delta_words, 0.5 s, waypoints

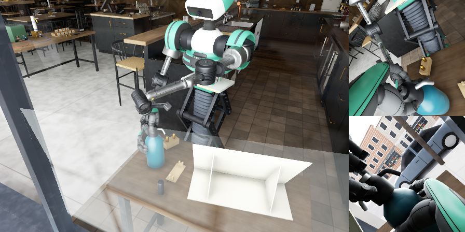R -87 676 866, 67 1 -74, -74 0 -67, 87, tips 15 -7 124, 21 94 126, 4 94 126, -13 93 122, -27 91 109. L -85 587 866, 0 100 0, -19 0 -98, 42, tips 20 -19 124, 24 -74 125, 5 -76 125, -10 -43 56, -22 -42 51. Base. Camera 802, 1 52 86, 100 -2 0

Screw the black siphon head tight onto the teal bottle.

R right 6 near 1 ccw 1 close 15t500507502i500489501m500495500r500495500l499502499 L left 1 away 3 ccw 4 open 5t500503500i500497500m500497500r500500500l500500500 B500500500
